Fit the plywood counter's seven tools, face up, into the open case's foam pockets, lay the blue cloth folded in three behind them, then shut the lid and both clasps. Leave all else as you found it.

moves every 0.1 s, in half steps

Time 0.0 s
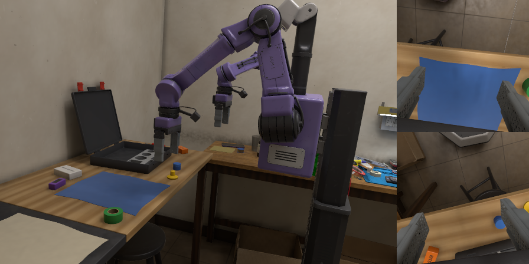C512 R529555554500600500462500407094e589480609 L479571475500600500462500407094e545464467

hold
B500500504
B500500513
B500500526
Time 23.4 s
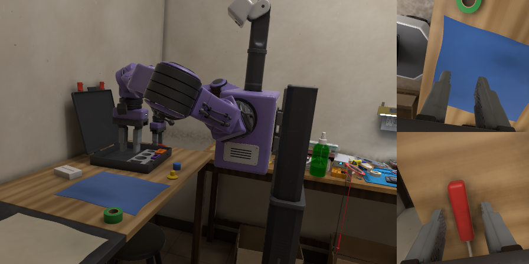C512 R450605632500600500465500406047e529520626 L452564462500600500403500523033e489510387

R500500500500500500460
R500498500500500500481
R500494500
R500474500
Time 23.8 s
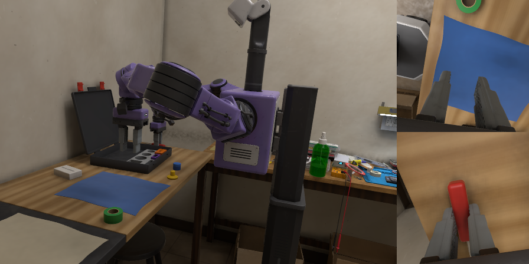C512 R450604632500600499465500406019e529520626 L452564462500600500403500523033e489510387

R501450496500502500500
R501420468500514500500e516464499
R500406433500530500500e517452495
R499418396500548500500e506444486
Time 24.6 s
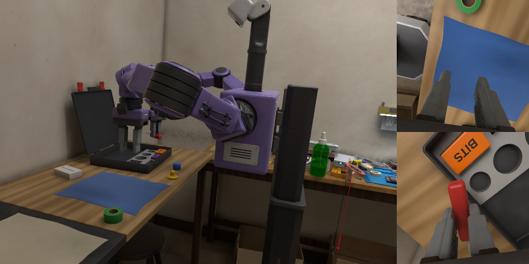C512 R450585603500600500426500433019e528505621 L452564462500600500403500523033e489510387

R500494345498570501500e454448439
R499494343498572501500e451448429
R499496343498572501500e447450418
R498500344498572501500e446454408
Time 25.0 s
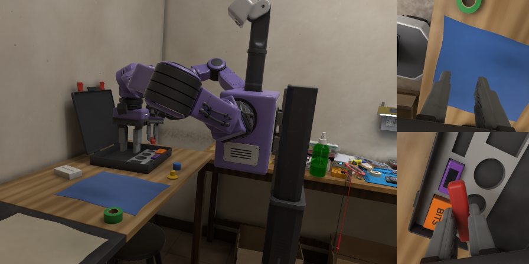C512 R450584575500600500404500471019e520495608 L452564462500600500403500523033e489510387

R498506346498570501500e446460400
R499516354498566501500e448468395
R500528370498558501500e456472384
R501538408498542501500e465480396
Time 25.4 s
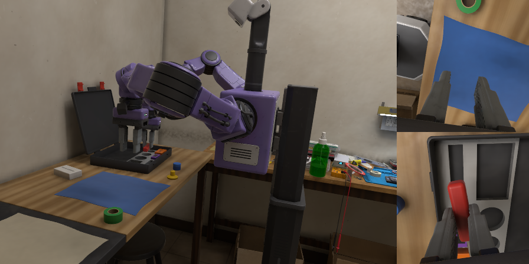C512 R450586549500600500401500512019e511488589 L452564462500600500403500523033e488510387

R500540446498526501500e478488421
R499528477e487496458
hold
R499502498
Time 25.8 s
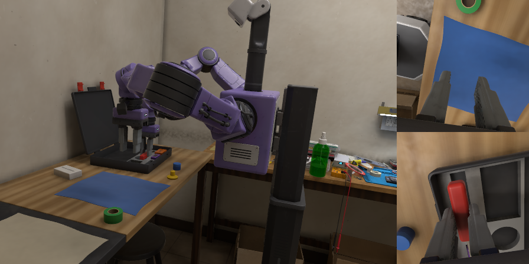C512 R450591542500600500403500523019e508487579 L452564462500600500403500523033e489510387

hold
hold
hold
hold
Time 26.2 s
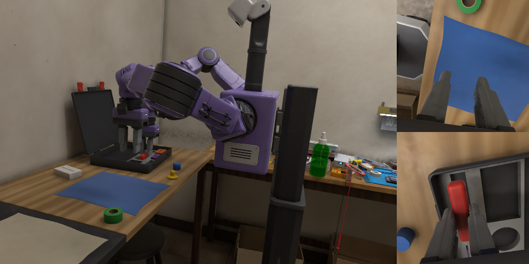C512 R450591542500600499403500523019e508487579 L452564462500600500403500523033e489510387

R500518500e494504487
R500536500e488508474
R500546500
R498544501
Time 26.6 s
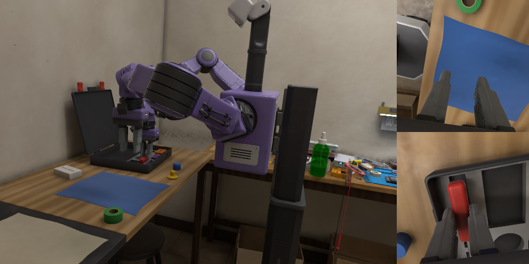C512 R450595542500600499403500523019e506488576 L452564462500600500403500523033e489510387

R501534502
R501526502
R503518501
R500512500
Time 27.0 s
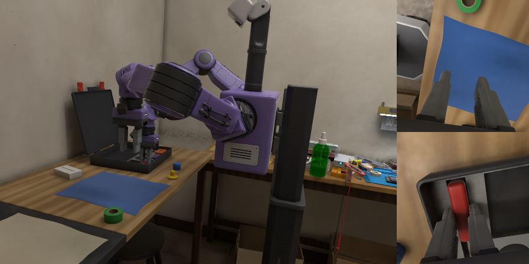C512 R450602542500600499403500523019e504491574 L452564462500600500403500523033e489510387

R500506500
hold
hold
hold
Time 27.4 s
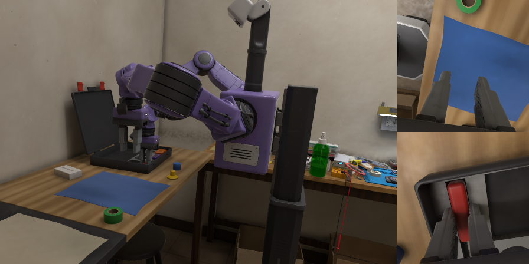C512 R450603542500600499403500523019e504491574 L452564462500600500403500523033e489510387

R500500500500502500510
R500500500500502500508
hold
hold
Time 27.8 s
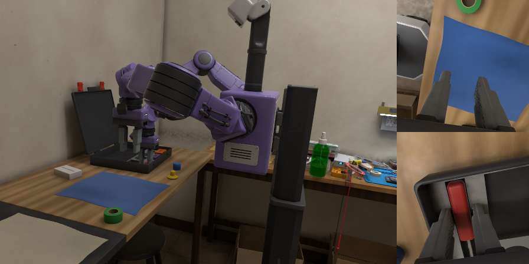C512 R450603542500600499403500524027e504491574 L452564462500600500403500523033e489510387

R500496500
R500476500
R504450501
R526418504e546448521
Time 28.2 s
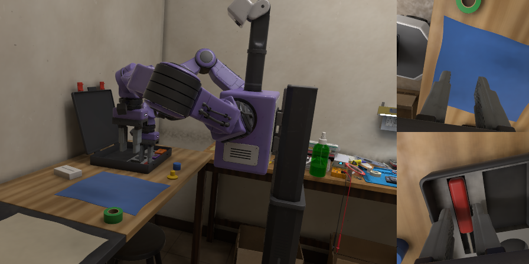C512 R451597542499600499403500524027e505489574 L452564462500600500403500523033e489510387

R557400509e572432530
R597414516e590424535
R626444522e598430532
R637480522501500497500e590444527
